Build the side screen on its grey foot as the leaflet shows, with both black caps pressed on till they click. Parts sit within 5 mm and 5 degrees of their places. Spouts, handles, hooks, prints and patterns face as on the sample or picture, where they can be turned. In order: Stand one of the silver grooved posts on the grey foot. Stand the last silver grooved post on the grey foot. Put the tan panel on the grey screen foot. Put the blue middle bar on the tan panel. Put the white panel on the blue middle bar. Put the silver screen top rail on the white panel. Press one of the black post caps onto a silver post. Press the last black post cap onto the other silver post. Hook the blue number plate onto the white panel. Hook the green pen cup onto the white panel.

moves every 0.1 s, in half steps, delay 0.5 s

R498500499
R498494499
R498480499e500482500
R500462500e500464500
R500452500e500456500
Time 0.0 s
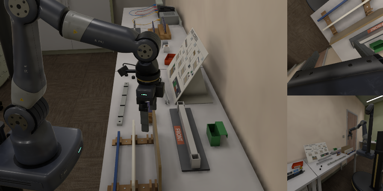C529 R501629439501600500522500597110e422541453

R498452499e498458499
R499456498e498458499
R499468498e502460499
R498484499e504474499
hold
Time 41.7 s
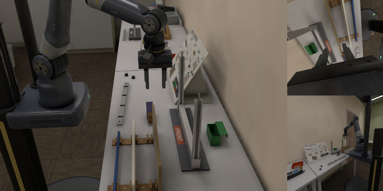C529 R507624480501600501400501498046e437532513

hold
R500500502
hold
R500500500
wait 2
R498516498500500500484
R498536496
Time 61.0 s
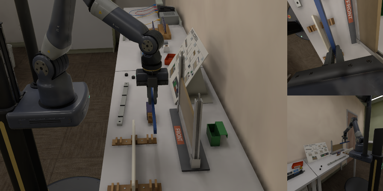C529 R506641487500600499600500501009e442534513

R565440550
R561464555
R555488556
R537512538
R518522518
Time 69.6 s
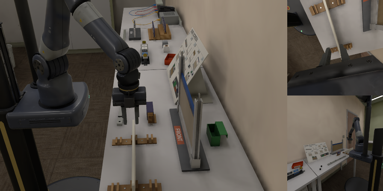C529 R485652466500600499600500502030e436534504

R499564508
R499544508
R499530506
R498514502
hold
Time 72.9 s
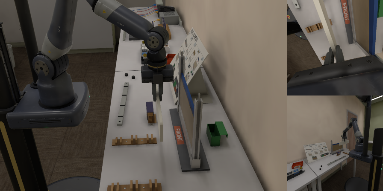C529 R509640486500600499600500502009e443535514

R551424550
R556448547
R560472543
R544502529
R524518515
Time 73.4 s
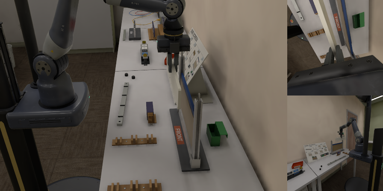C529 R524616498500600499600500502009e446535518

R506514503
R500504500
hold
hold
R498510498
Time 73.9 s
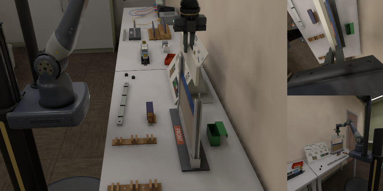C529 R540603511500600499600500502009e456541522

R496522499
R496528499
R498528498
R498526500
R498524500
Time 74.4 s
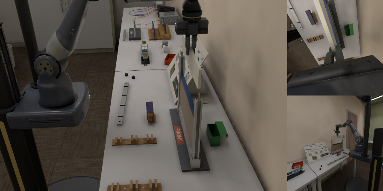C529 R542606511501600500600499502009e457542522

R498520500
R496516499
R496508499
hold
hold
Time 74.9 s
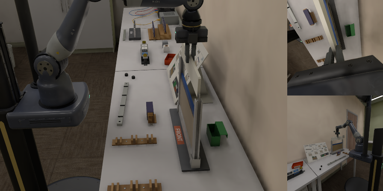C529 R542614511501600500600500502009e458543522

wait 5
R498512498
R498530498
R498548498
R496556500
R496550500
R498534500
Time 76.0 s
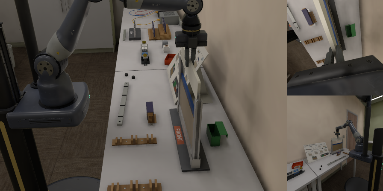C529 R542618511501600500600499502009e459543522

R498524498
R498516498
R496506500
R498500500
hold
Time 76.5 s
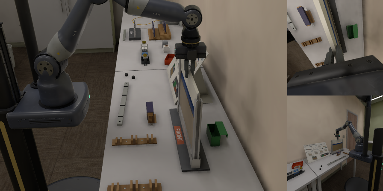C529 R541630511501600500600499502009e461545521

hold
R498500498502498500520
hold
hold
hold
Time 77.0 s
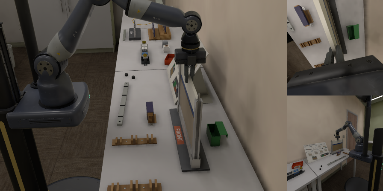C529 R542634511501600500600499502009e462546521

hold
hold
hold
hold
R498482500
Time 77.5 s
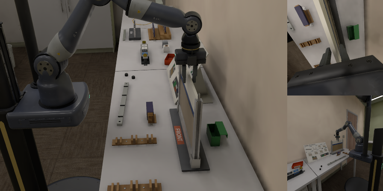C529 R542635511501600500600499503029e463546521

R496464500500500500517
R496446500
R492438503
R476442517500502500500
R454454534
R434478550500502500500
R423500562500504500500
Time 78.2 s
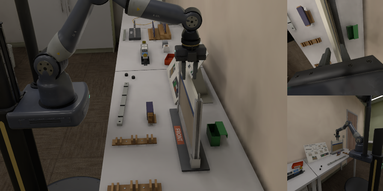C529 R541630511501600500600499503036e461545521

R421522566
R424536568
R427544565
R431550565500502500500
R435554564
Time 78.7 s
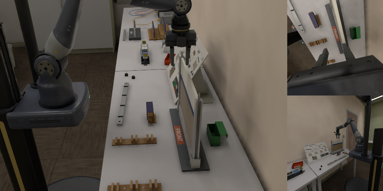C529 R531619520501600500600499501046e451538525

R438556566
R438558566
R439558564
R443558561
R443560563500502500500
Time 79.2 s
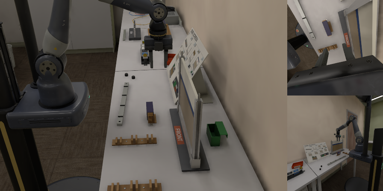C529 R511630538501600500600499500046e438531531

R444562565
R443564563
R443564563
R445564563502502500500
R445564563
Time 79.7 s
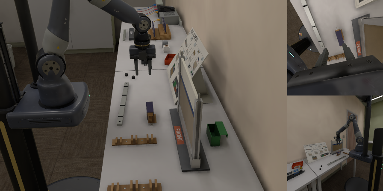C529 R495646556501600500600499499046e435530537

R447564561
R451564558
R456562552502502502500
R468550536
R481536523502502500500
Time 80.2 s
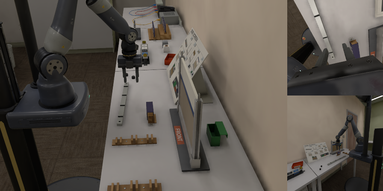C529 R480664574501600500600499498046e439534549

R491516509
R496504500
R500498498500500500500
R500498498
hold
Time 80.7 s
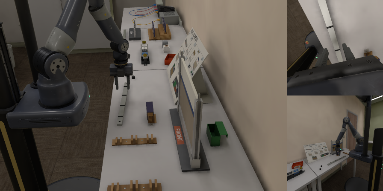C529 R469680588501600500600499497046e445543565

hold
hold
hold
R501500496
hold
hold
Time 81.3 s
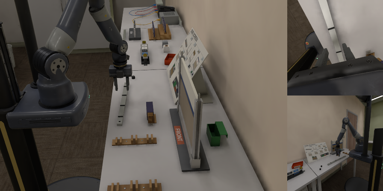C529 R469682589501600500600499496046e445544567

hold
R500512498
R500528498
R500548498
R500558498
R500556498
R500548498
R500536498
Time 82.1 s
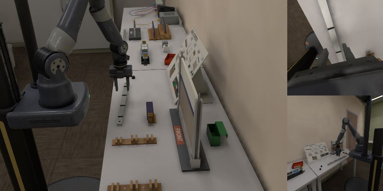C529 R469683588501600500600499496046e446545568

R498526498
R498512498
hold
hold
R500498498500500500460
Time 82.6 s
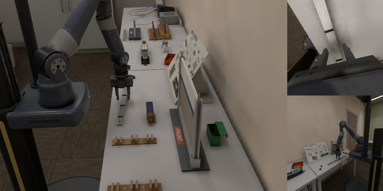C529 R469697588501600500600499496046e454556575

R500500498500500500460
R500500498500500500460
hold
hold
R500498498500500500461
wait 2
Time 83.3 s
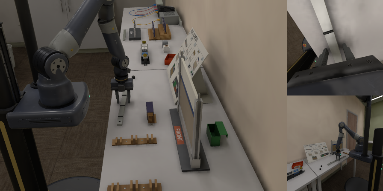C529 R469700588501600500600499496046e456559577

hold
hold
R498498498
hold
hold
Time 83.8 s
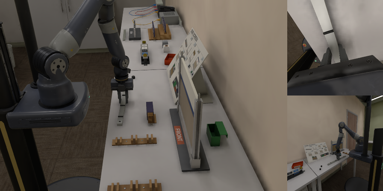C529 R469700588501600500600499496024e456559577

hold
R500482498
R502464498
R507452489
R515448476
R531440460
R544432444
R549430438
R550432435500498500500
R552432435
